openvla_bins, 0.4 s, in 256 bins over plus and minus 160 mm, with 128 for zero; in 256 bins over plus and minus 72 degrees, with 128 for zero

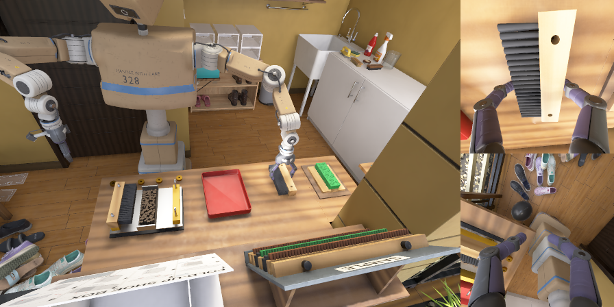R -651 5 955, -8 73 68, -58 -59 56, 36, tips 0 -27 146, 0 26 147. L 254 115 1171, -2 81 59, 99 -8 15, 74, tips 0 47 146, 0 -44 146. Base. Camera 1689, 8 -73 -68

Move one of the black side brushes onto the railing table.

131 130 127 127 126 127 89 128 123 128 128 133 128 128 129 129 128 129 129 121 128 135 130 128 120 132 128 128 128
